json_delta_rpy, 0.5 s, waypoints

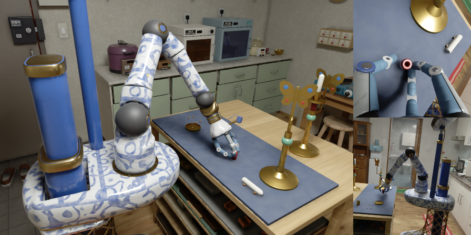R 460 8 824, 30 -52 -80, -86 -52 1, 23, tips 0 -45 147, 7 3 146, -6 2 145. Base. Camera -70 -757 1410, 31 85 -43, 94 -34 2

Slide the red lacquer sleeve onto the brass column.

{"arm": {"position": {"x": 0.1, "y": 0.1, "z": -0.3}, "grip": 0.00, "thumb": {"thumb_x": 0.0, "thumb_y": 17.6, "thumb_z": 0.5}, "index": {"index_x": -3.0, "index_y": -0.7, "index_z": -1.3}, "middle": {"middle_x": 2.3, "middle_y": 0.3, "middle_z": -1.1}}}
